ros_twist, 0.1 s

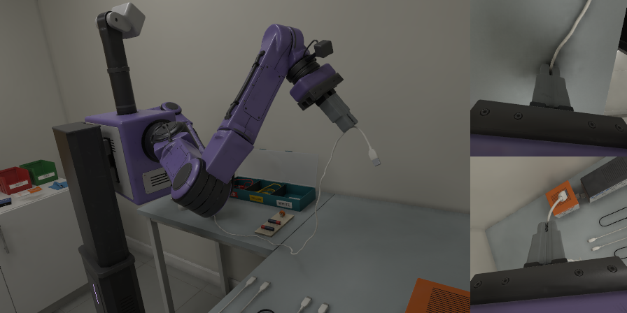R 237 -655 440, 19 -59 -79, -97 4 -26, 2. L 316 20 19, 0 1 -100, -99 12 0, 2. Base. Camera -336 -1012 573, 60 76 -26, 76 -64 -12

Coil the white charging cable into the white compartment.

right_twist: {linear: {x: 0.000, y: 0.000, z: 0.000}, angular: {x: 0.00, y: 0.00, z: 0.00}}
right_gripper: {position: 0.000}
left_twist: {linear: {x: 0.000, y: 0.000, z: 0.000}, angular: {x: 0.00, y: 0.00, z: 0.00}}
left_gripper: {position: 0.000}
cmd_vel: {linear: {x: 0.000, y: 0.000}, angular: {z: 0.00}}
